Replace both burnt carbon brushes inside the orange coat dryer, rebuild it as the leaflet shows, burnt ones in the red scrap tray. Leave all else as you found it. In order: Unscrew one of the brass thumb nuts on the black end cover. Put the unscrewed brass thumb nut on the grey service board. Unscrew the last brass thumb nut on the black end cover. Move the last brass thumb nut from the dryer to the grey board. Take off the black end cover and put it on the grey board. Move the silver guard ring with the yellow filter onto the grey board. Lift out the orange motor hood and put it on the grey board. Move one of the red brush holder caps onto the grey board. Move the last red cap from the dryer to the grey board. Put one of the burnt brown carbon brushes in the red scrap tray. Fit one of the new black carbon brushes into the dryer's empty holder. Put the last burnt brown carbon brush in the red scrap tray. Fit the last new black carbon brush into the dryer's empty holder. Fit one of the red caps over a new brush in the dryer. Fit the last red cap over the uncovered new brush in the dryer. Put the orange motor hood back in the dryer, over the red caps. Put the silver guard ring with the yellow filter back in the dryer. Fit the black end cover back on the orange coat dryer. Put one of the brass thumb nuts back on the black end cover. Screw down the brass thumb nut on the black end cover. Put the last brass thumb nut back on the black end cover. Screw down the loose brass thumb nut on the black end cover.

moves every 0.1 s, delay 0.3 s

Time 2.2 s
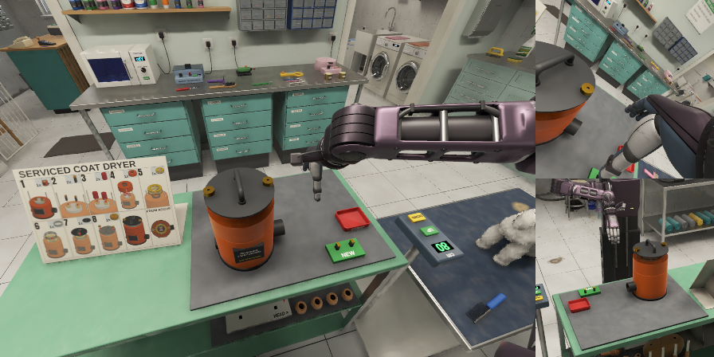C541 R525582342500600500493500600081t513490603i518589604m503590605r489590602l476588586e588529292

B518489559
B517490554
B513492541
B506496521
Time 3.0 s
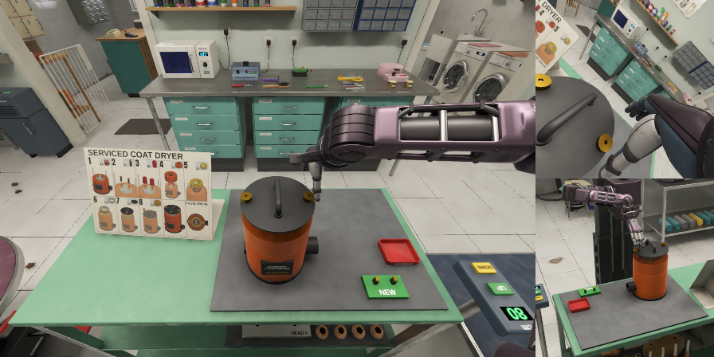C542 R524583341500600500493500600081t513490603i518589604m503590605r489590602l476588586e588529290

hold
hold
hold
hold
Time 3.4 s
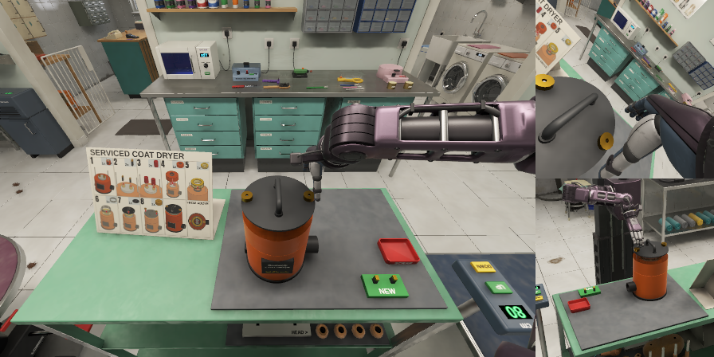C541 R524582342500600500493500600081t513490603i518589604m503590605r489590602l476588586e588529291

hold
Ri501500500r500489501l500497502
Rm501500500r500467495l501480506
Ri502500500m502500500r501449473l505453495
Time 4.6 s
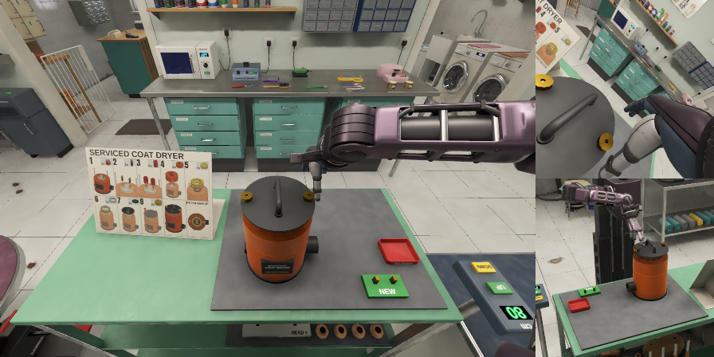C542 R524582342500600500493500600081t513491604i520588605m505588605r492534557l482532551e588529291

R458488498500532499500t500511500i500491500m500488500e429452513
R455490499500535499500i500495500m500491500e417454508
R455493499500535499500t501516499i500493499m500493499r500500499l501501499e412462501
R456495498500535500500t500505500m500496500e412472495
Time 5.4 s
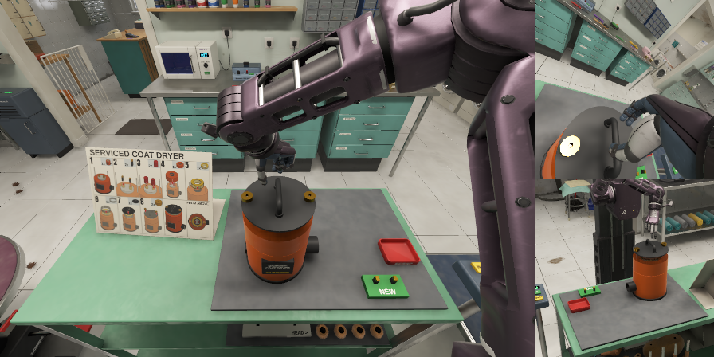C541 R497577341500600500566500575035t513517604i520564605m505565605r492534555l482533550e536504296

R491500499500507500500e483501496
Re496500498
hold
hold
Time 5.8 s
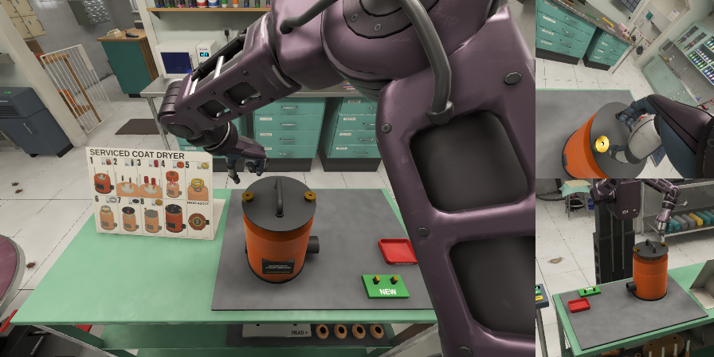C542 R488577341500600500582500557039t512513604i520565605m505566605r492534556l483533550e521505294

hold
hold
R499499498
hold
hold
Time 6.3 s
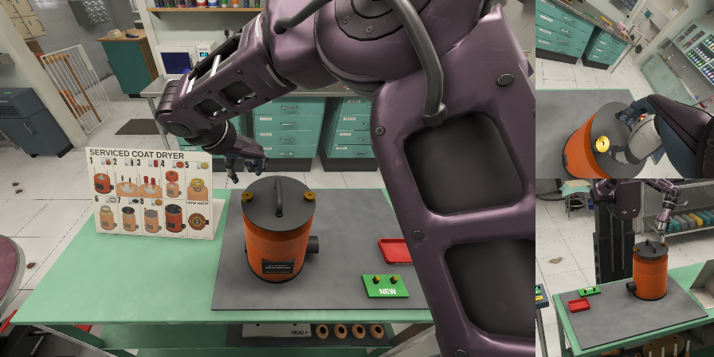C542 R487577341500600500582500557040t512513604i520565605m505566605r492534556l483533550e520505294

hold
R499512498500506500500
R499524497500513500500e484512505
R499530497500516499500e480516506
R498529497501515499500e483517507
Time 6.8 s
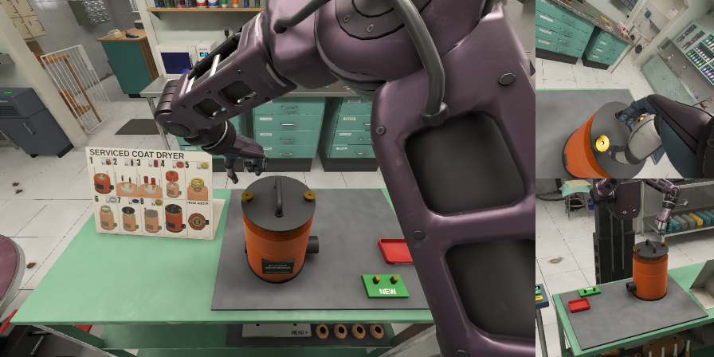C541 R487579341500600500585500553040t512513604i520565605m505566605r492534556l483533550e520506295

R499525498501510500500e491517509
R500520498t500506500i500495500m500495500e497514509
R501513499t500511500i500489500m500489500
R500507499t500503500i500497500m500496500
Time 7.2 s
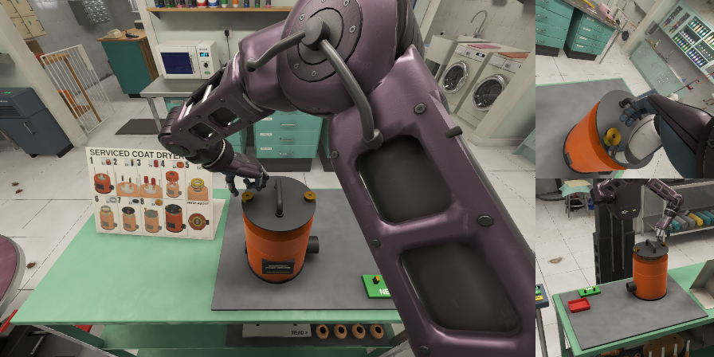C542 R487589340500600500592500538040t512513604i520565605m505566605r492534556l483533550e514512297

Rt501508499i500498500m500497500r500500499
R499500499t502516496i499493499m500494498r500500497l500500498
Rt503526491i499487497m500488496
Rl500500498
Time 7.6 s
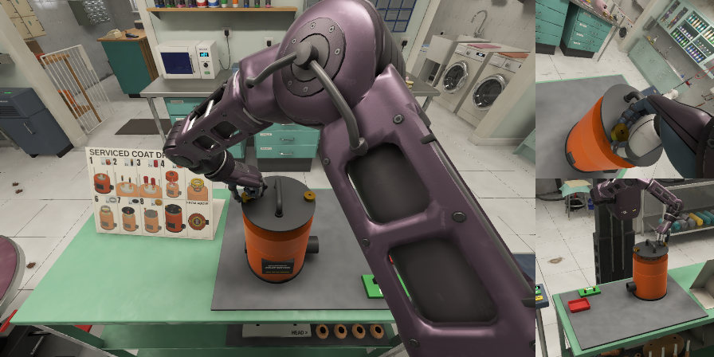C542 R487593340500600500593500538024t513522604i520559605m505559605r492534555l483533549e514514299

Rt502524491i498486496m499489496r500500498l500500498
Rr500500498
R501500499500496500500r500500498l500500498
R501500499499477499500r500500498e523499508
R501500499499455500500e545501515
R501500499500442501500m501491497r500500498l500501498
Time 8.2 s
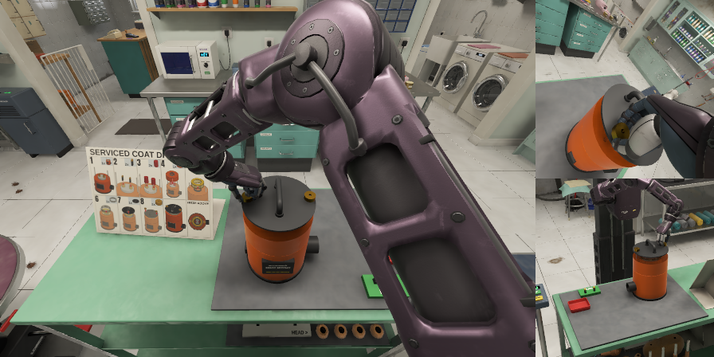C542 R487593340500600500592500538019t513524604i520557605m504555604r492534552l482533546e514514299

R501500499500438501500e554497507
R499500498500438500500e562510510
R499500499500437500500t502525490r500501499l500501499e569520511
R499500499500437501500
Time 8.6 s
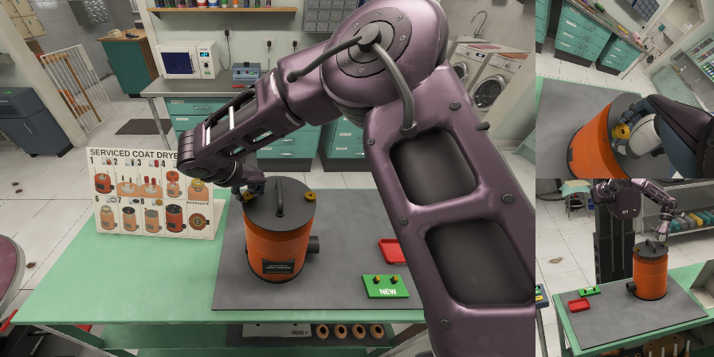C541 R487593340500600500547500588019t513524604i520557605m505555605r492534549l482534544e531513303

R499500499500438501500
R499500498500445500500e540510496
R499500498500451500500r500501499
R499500498500454500500t501516495i499491498m500493498
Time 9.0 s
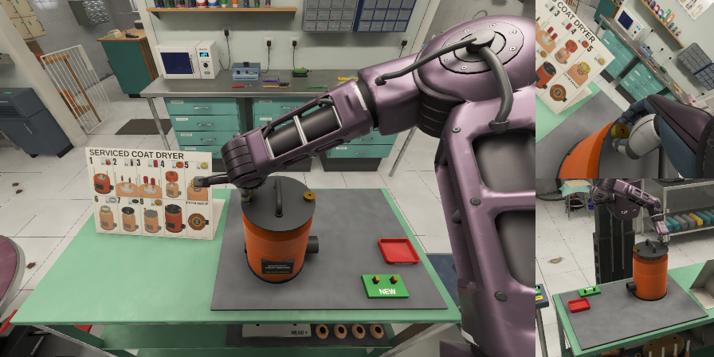C542 R487593340500600500476500597019t513524604i520557605m505556605r492534548l482535543e555520305

R498500498500457501500t501503499i500498499m500498499r499500500e521526504
R498500499500458501500t501498500i500501500m500501500r500499501e521546510
R499500498500468501500t501496500i500503500m500503500e518551510
R499500498500497500500t501494500i500506500m500506500l500500501e508523504
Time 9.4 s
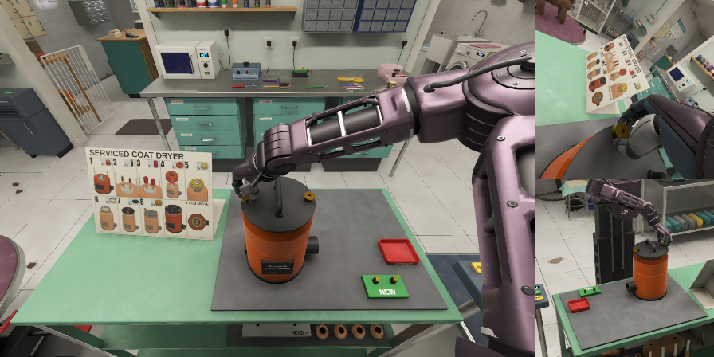C542 R487593340501600500421501561020t512524604i520557606m505556605r492535547l482535543e564525304

R499500498500526500500t500493500i500506500m500506500r500499502l500498502e500493498
R498499497500543500500t500496500i500502500m500504500r500499505l500499502
R498499498500548500500m500501500l501499504
R499499500500552500500l500500503
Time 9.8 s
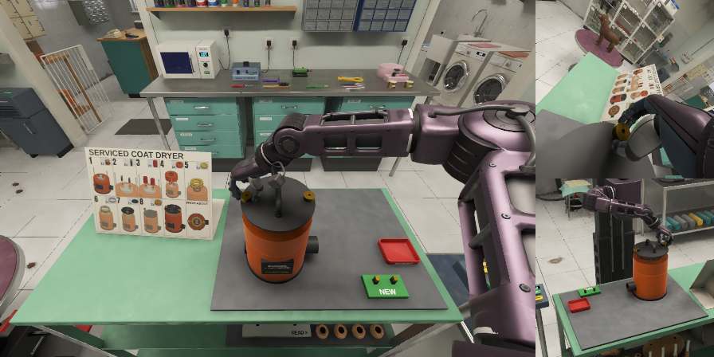C542 R487593340501600500409501541030t513519604i520562605m505561605r492534548l482535543e568535306

R499499501501556500500t500500501m500499500r500500502
R498499499501560500500l500500501e455484506
R497500498500561500500r500501502l501499502e438468498
R498500498500562499500t500505500i500495500m500495500l501499502e426457488
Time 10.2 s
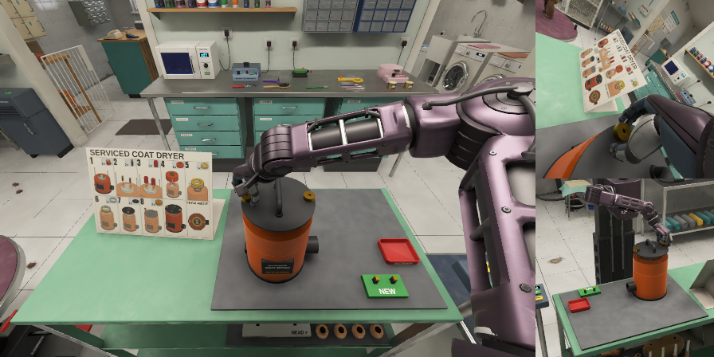C541 R487594340500600499453501588034t513516604i520563605m505563605r492533553l482534547e560529307

R499499499501563498500t500506500e425464483
R500498499501563499500t500506500i500495500m500495500l500500501e434484487
R500499499500563499500t500505500i500495500m500495500e440496487
R500500499499552500500t500504499i500497500m500498500e447497484
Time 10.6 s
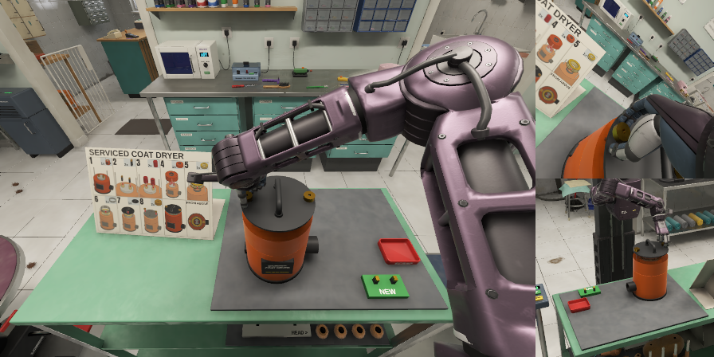C541 R487594340500600500542500591027t513519605i520559605m505559605r492534555l482533550e535516305

R499500499500512500500t502515496i499493498m500495498r500500498l500500498e483496493
R499499499500469500500t504525491i498489496m500491496e527499506
R500499499500445500500t505522492r500500497l501500498
R500499500500439500500t504522492i499487496m499490496l501500498e553497507
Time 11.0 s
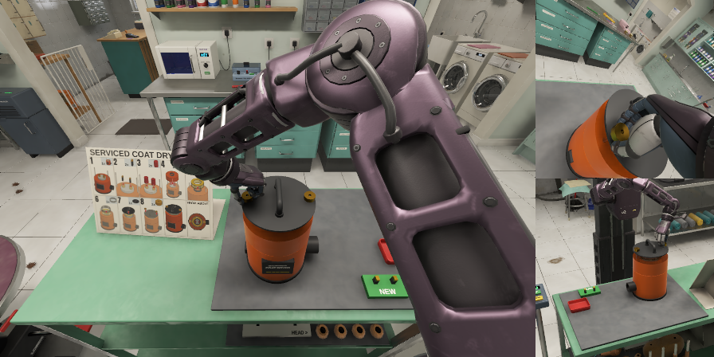C542 R487593340500600500587500549022t511521605i520556606m505556605r492534555l482533550e518514300

R499499500500438500500t503524491i499487496r500500498e563511511
R498499500499437500500r500500498l500500498
R498499500500438501500t502523491r500500498l500500498
R498499499500440501500
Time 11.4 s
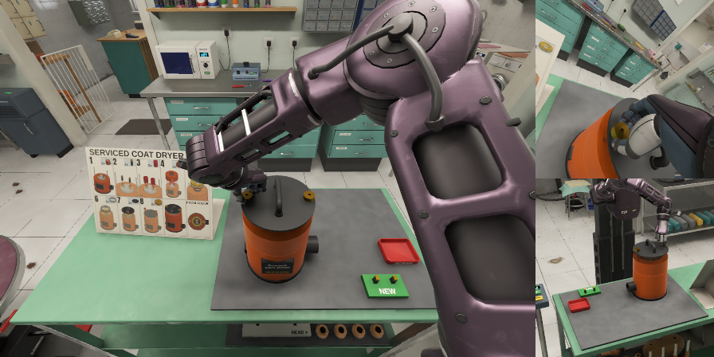C541 R487594340501600500536500593019t513524604i520556605m505554604r492534552l483533547e538515304

R498499498500446500500r499500498l500500498
R498499498500452500500
R498499498500455500500
R498499498500457500500t503522492r500501498l500501499e520526504
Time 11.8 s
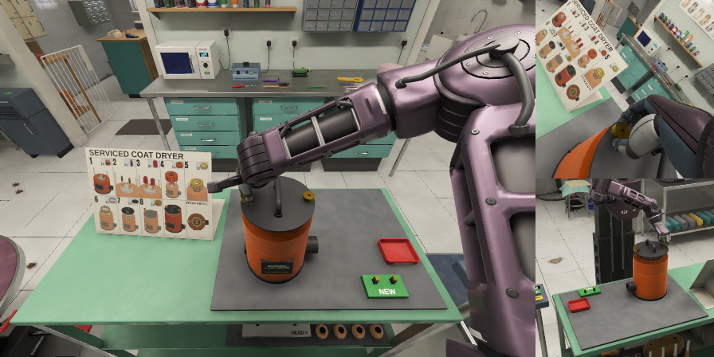C542 R487594340500600500455501589018t512524604i520556605m504555604r492534550l483533545e558521304

R497499498500458501500e520546510
R498499498500457500500e516561513
R498499498500450500500t504520493i498488497m501492497r500501499l500501500e501564515
R499499497500444500500t502513496i499492498m501495498
